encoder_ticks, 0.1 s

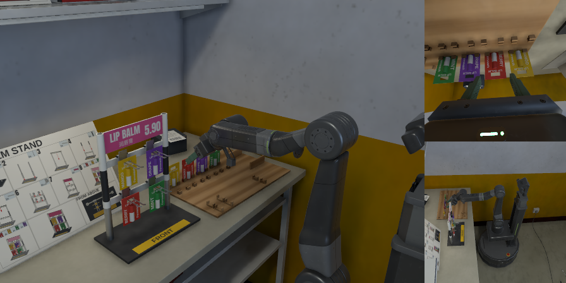R joints 4 11 85 1 37 -1, 602 -103 112, 73 -5 -68, 6 100 0, 65. Torso joints 163. Base. Camera -225 885 708, 56 -73 -38, -79 -61 1
2095,2172,3020,2054,2466,2039,65,163,0,0,2048

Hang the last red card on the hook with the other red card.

2095,2178,3020,2054,2460,2038,65,163,0,0,2048
